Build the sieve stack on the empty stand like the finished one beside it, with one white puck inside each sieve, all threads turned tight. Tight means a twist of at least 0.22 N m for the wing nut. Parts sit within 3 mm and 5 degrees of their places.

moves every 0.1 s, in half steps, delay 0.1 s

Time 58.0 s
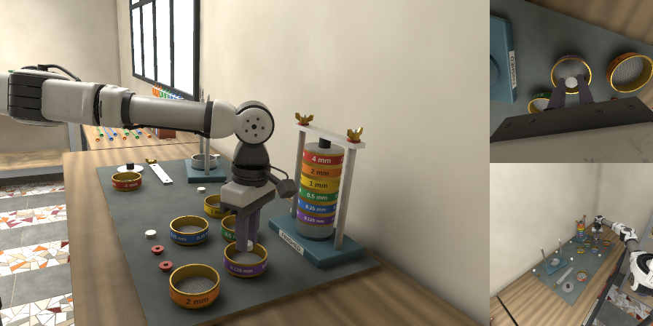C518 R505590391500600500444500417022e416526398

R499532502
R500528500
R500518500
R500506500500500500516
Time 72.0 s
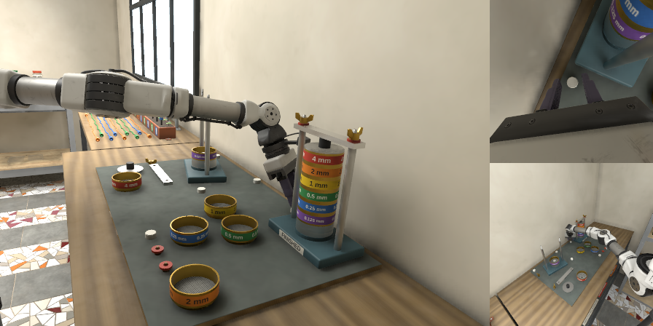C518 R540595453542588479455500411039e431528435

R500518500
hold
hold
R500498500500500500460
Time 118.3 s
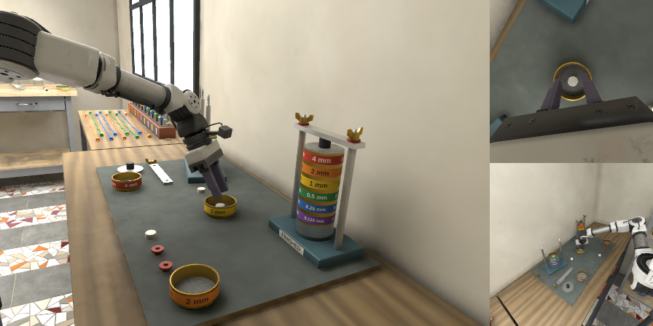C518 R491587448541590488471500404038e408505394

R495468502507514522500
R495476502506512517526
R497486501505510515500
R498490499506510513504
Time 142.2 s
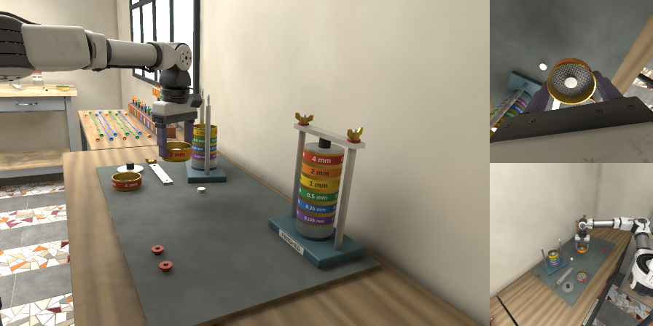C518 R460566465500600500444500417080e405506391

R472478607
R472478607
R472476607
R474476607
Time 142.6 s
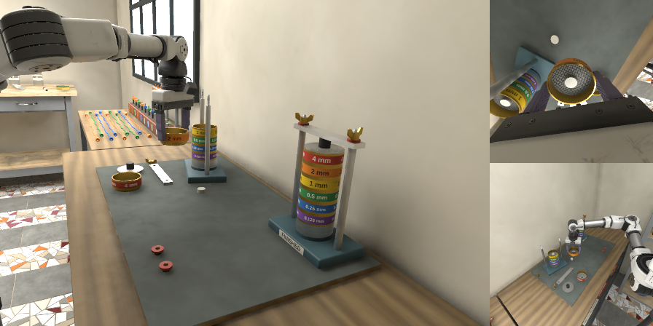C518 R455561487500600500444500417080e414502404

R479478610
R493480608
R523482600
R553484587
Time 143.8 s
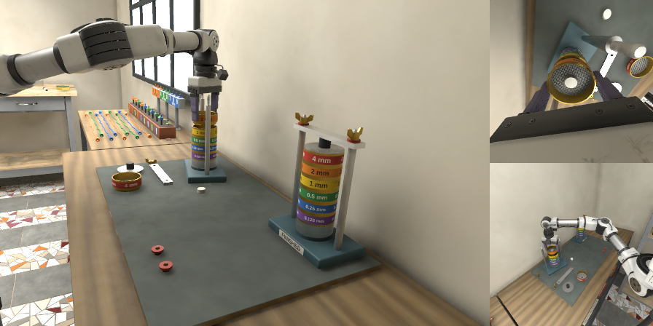C518 R473555522500600500444500417080e428503444

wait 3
R500504500
R500510500
R500516500
R500516500
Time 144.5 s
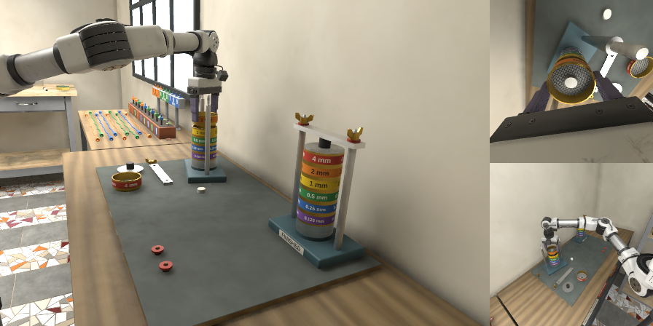C518 R473556522500600500444500417080e428503443

R500514500
R500512500
hold
hold
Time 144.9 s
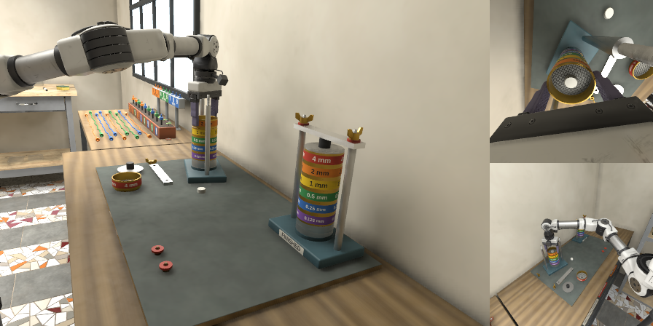C518 R473559522500600500444500417080e429505443

hold
R500500500500500500512
hold
hold
hold
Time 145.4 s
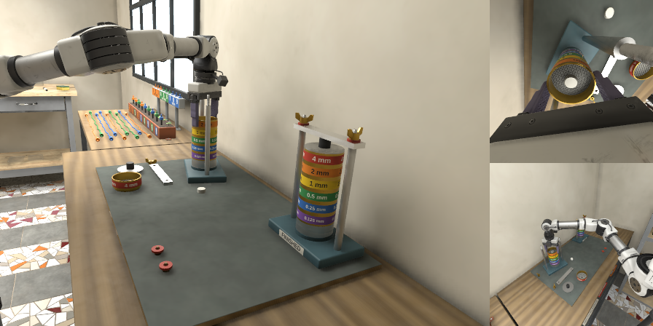C518 R473559522500600500444500417088e429505443

hold
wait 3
R500484500
R498468499
R492458499
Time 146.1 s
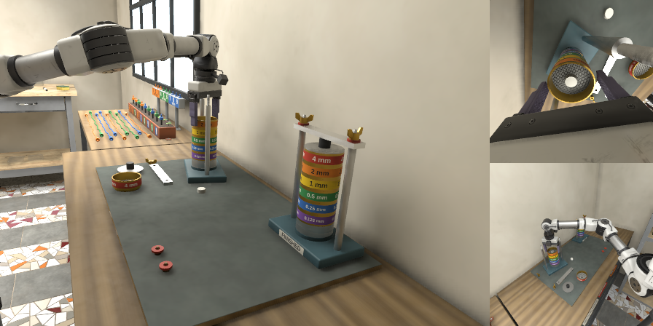C518 R473557522500600500444500417092e429504443

R484460496
R465474491
R442492483499500502496
R418504474
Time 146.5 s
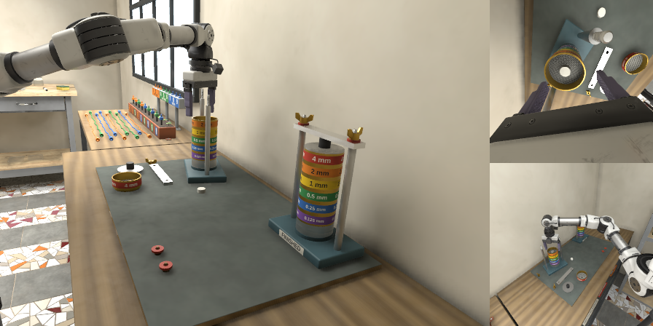C518 R468551521500600500444500417092e427500441

R405510463500500500474
R411524446
R434540429499500502460
R474558420499500502465
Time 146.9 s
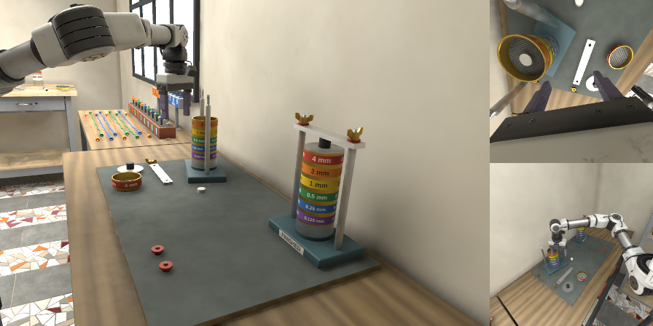C518 R450554512501600500444501417073e424498428

R512568419499500502474
R544572427
R561572433
R572570441
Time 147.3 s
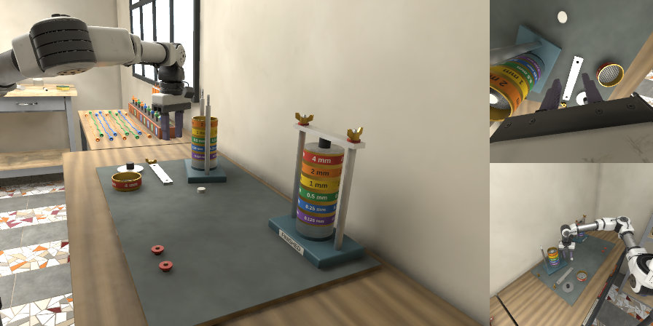C518 R452566498500600500444500417040e420504414

R577568447
R577566451
R572562454
R556548463
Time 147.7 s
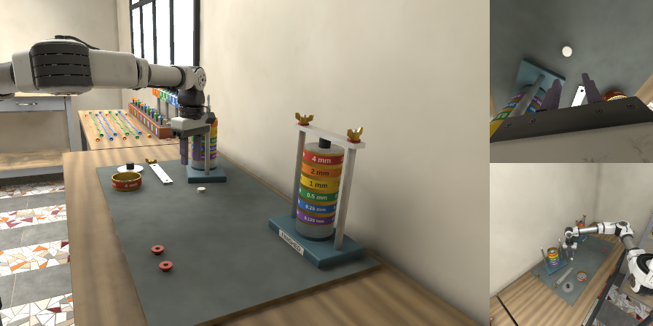C518 R468582485500600500444499417040e421513409

R539532476
R519514490
hold
hold
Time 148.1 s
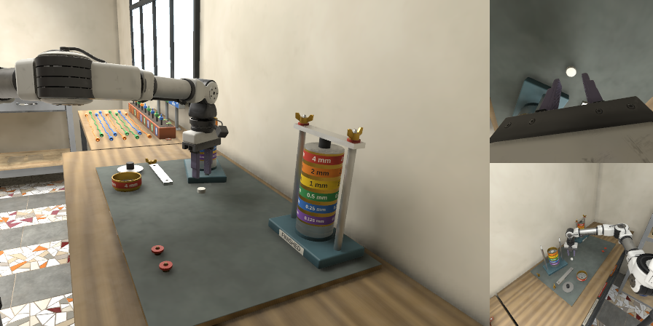C518 R475588481500600500444500417040e421518409

hold
R500500500
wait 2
R500514500
R500528500
R500542500
R500548500
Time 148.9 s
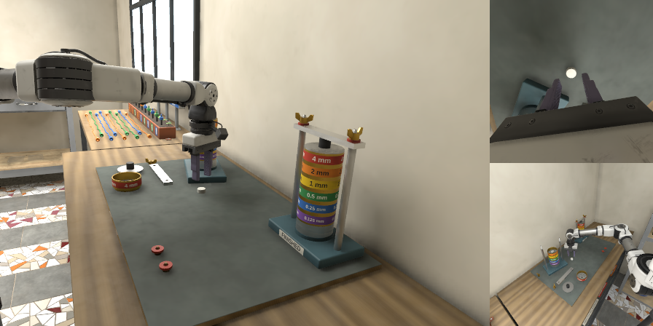C518 R475590481500600499444499417040e422519409

R500544500
R500534500
R500518500
R500508500
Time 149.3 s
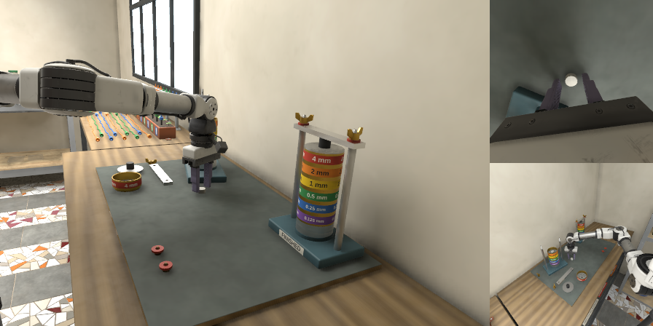C518 R475599481500600499444499417040e422523410

hold
R500500500502500501460
hold
hold
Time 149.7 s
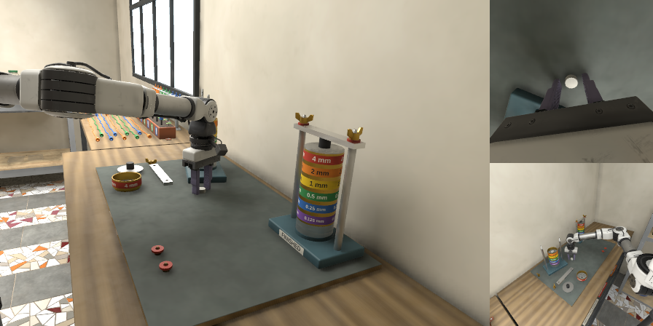C518 R475600481500600500444500417040e422524410

hold
hold
hold
hold
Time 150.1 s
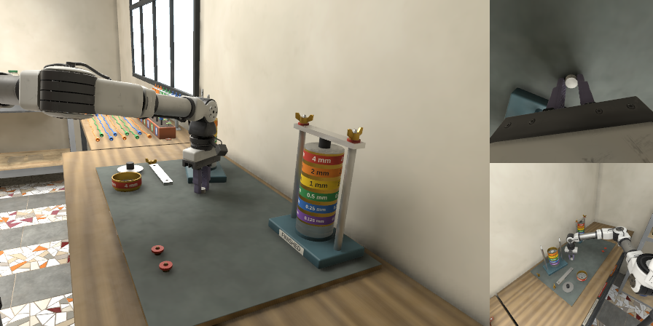C518 R475600481500600500444500417022e422524409

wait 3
R498486499
R494468500
R474448501
R450440503
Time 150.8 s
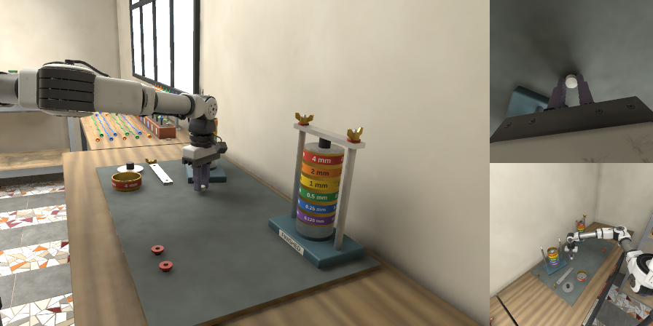C518 R475597481500600500444500417022e422522409

R422452504
R402474505
R392492505
R390498505
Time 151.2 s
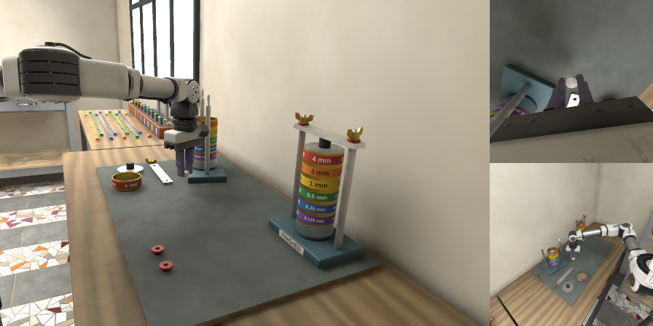C518 R460588482500600500444501417022e417516403

R390500505
R392502505499500502500
R395502507
R402502505
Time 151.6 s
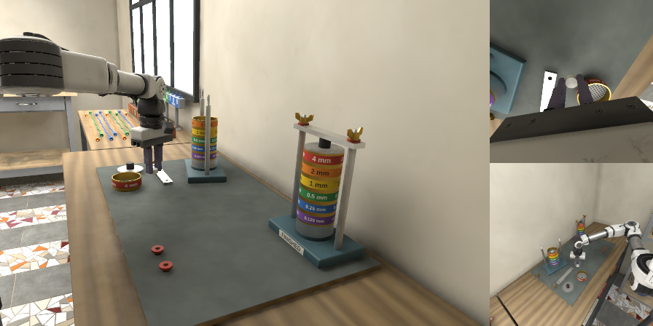C518 R438587483500600500444500417022e413513398

R425500502
R451500501
R476500502
hold
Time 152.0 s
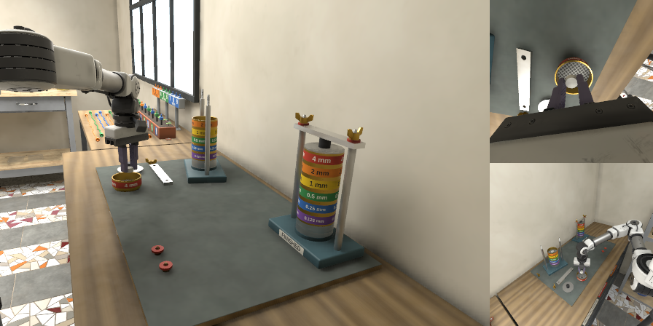C518 R422587484500600500444500417022e411511396

hold
hold
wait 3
R502516501
R503530499
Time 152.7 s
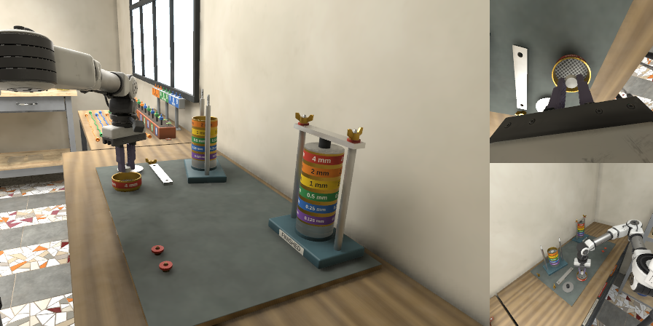C518 R421587484500600500444500417022e411511396

R503538499
R503536499
R500534500
R500530500
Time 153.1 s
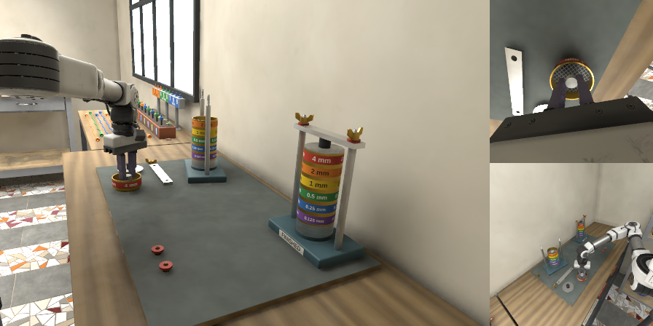C518 R422593484500600500444500417022e413514397

R500518500
R500508500500500500516
hold
hold
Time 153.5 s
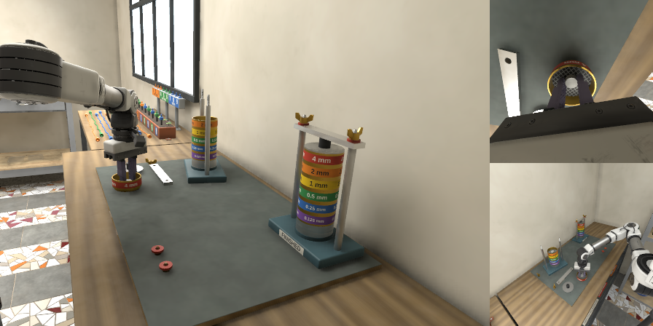C518 R422597484500600500444500417022e413516397

R500504500
hold
hold
R500486500
R500470500
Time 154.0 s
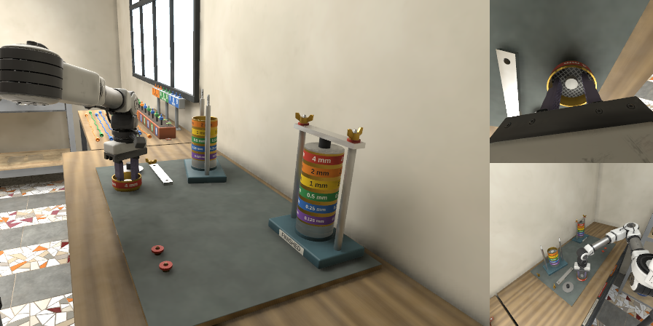C518 R422598484500600500444500417038e413516397

R500462500
R500464500500500500540
R500478500500500500540
R500492500500500500540
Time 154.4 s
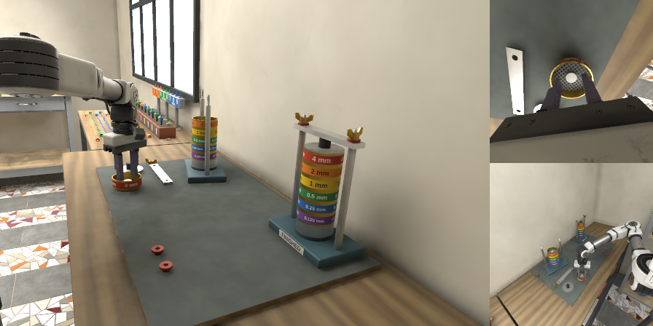C518 R422591484500600500444500417038e412513396

R500500500500500500540
R502500501500500500540
R500500500500500500540
R500500500500500500539
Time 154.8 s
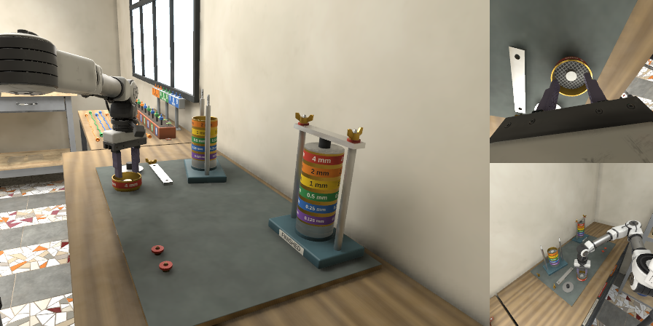C518 R422590484500600500444500417055e412512396

hold
hold
hold
hold
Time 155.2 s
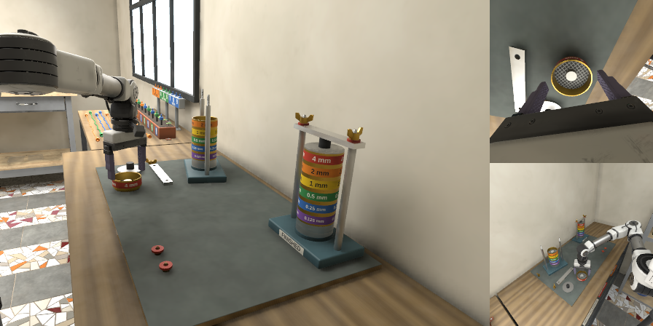C518 R422590484500600500444500417094e412512396

hold
R500494500500500500492
R500490500500500500460
R500486500500500500460
R500488500500500500460
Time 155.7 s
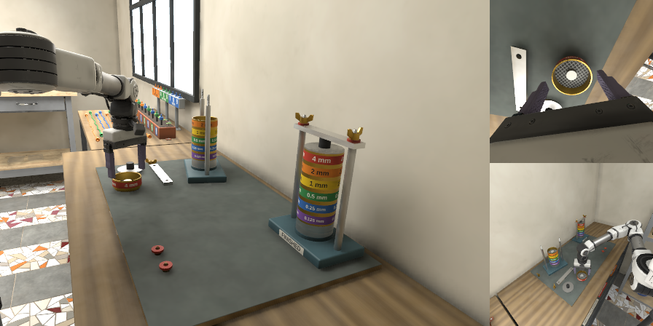C518 R422589484500600500444500417085e412511396

R500492500500500500460
R500498500500500500466
hold
R500500500
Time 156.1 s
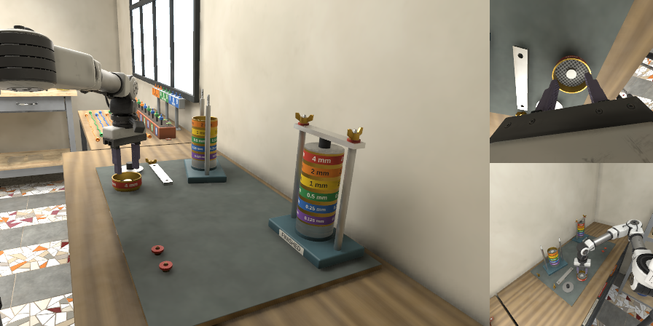C518 R422588484500600500444500417043e411510396

hold
hold
hold
R500510500
R500518500
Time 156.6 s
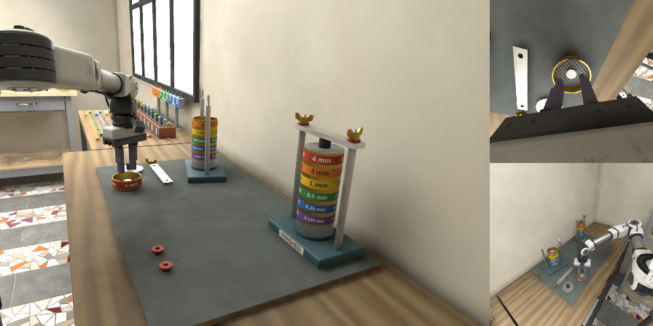C518 R422588484500600500444500417030e411510396

R499524502
R500526500
R500526500
R500524500
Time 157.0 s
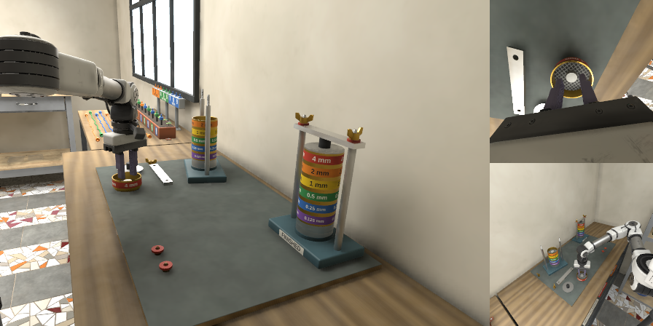C518 R422593484500600500444500417030e412513396

R500522500
R500520500
R500512500
hold
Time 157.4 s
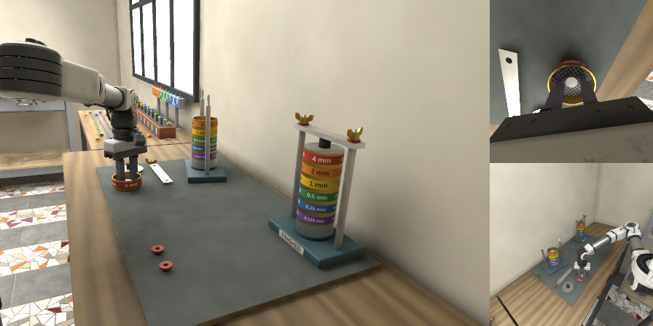C518 R422597484500600500444500417030e413515397

hold
R498500499500500500470
hold
R500500500
hold
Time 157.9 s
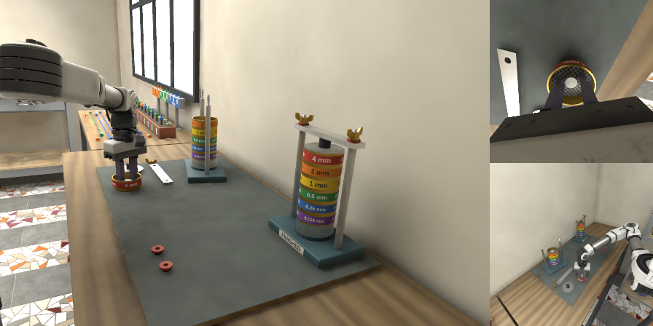C518 R422597484500600500444500417026e413515397

hold
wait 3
R498498499
R497496501
R497498501
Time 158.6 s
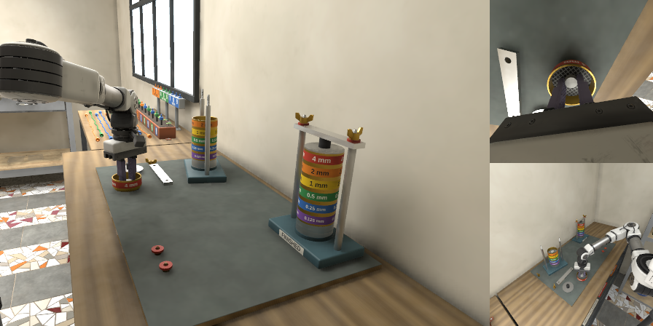C518 R421597484500600500444500417022e413515397

R499502502
R499504502
R499502502500500500514
hold
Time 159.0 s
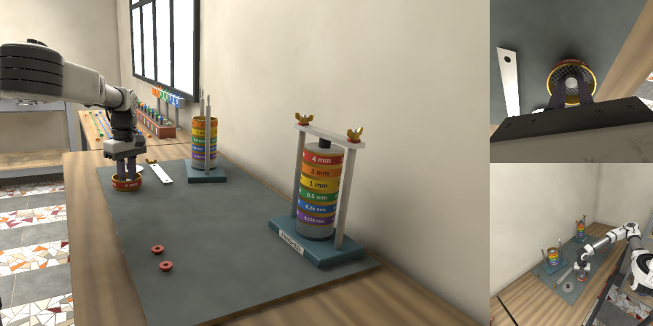C518 R421597484500600500444500417022e413515397

hold
hold
hold
hold
hold
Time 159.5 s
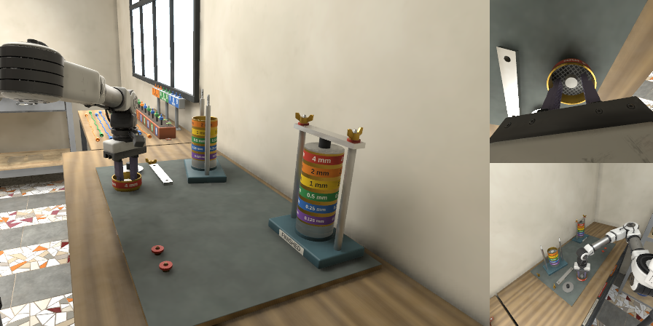C518 R421597484500600500444500417036e413515397

hold
R500484500
R500470500
R500462500
R500466500500500500540
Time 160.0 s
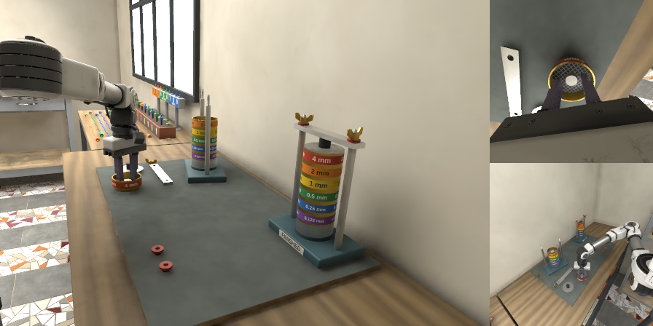C518 R421594484500600500444500417036e413514397

R500478500500500500540
R500492500500500500540
R500500500500500500540
R500500500500500500540
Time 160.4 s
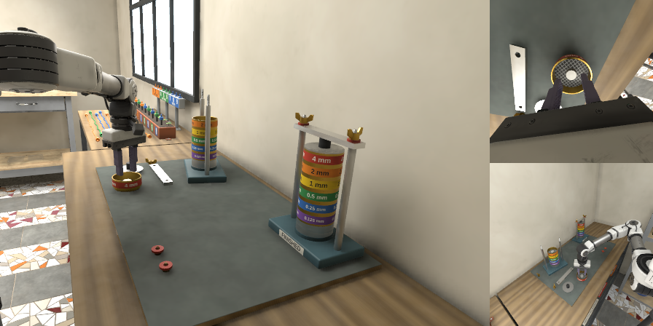C518 R421589484500600500444500417038e412511397

R500500500500500500540
R500500500500500500527
hold
hold
